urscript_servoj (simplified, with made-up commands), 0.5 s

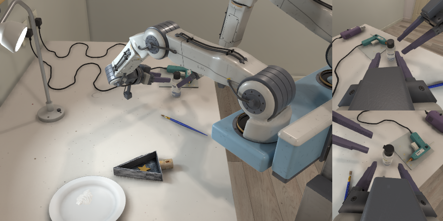R joints -20 53 118 14 -36 -3, 792 -33 87, 70 11 -71, 15 -99 0, 63. L joints 8 79 60 71 74 -136, 845 41 107, 8 -91 -41, -100 -9 0, 43. Torso joints 822. Camera -142 832 824, 64 -52 -57, -63 -78 1
right: servoj([-0.3517, 0.9188, 2.0579, 0.2436, -0.6199, -0.0556])
right: rq_move(54)
left: servoj([0.1406, 1.3711, 1.0409, 1.2469, 1.2899, -2.3735])
left: rq_move(119)
set_torso([0.822])

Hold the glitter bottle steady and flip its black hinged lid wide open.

right: servoj([-0.3493, 0.9400, 2.0289, 0.2509, -0.6125, -0.0612])
left: servoj([0.1304, 1.3708, 1.0534, 1.2613, 1.2803, -2.3886])
